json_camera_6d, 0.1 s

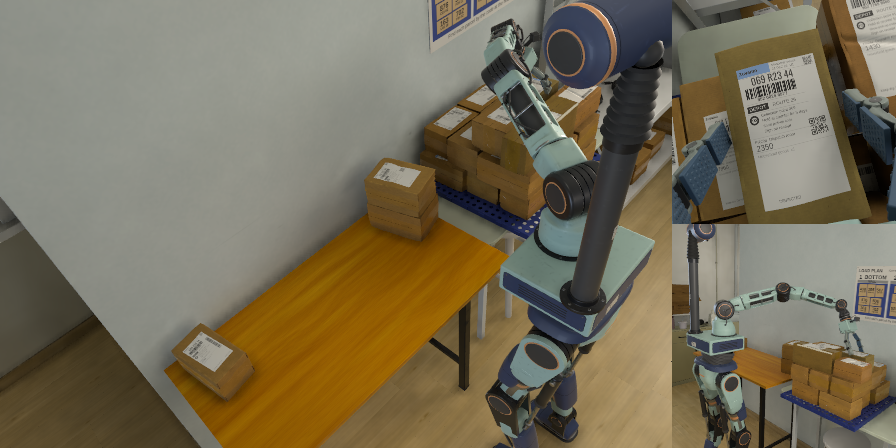R 663 -468 1788, 56 37 74, 65 36 -67, 110. Base. Camera 2027, -16 -71 -68
{"arm": {"position": [0.663, -0.468, 1.788], "rotation": [0.515, -0.856, 0.041, 0.651, 0.359, -0.668], "gripper": 0.110}, "base": [0.000, 0.000, 0.000]}

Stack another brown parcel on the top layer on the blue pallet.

{"arm": {"position": [0.663, -0.472, 1.782], "rotation": [0.503, -0.863, 0.053, 0.643, 0.332, -0.690], "gripper": 0.110}, "base": [0.000, 0.000, 0.000]}
